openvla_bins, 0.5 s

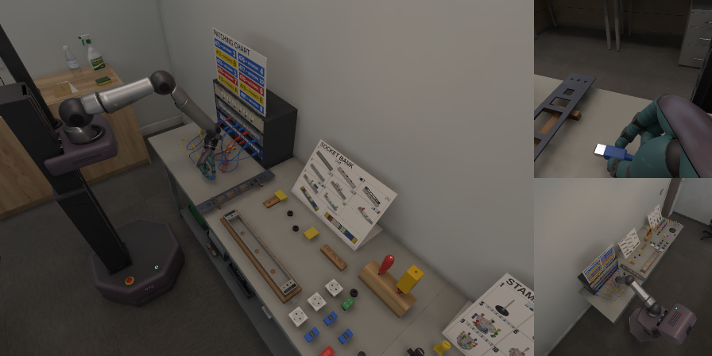R -281 -9 1446, 36 91 23, -78 43 -46, 2, tips 16 35 125, 16 60 125, 6 44 65, -10 42 58, -22 41 52. Base. Camera 1842, 2 -71 -70

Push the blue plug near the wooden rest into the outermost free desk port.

100 50 91 128 84 81 0 128 128 128 127 129 129 128 128 128 128 128 128 128 128 128 128 128 128
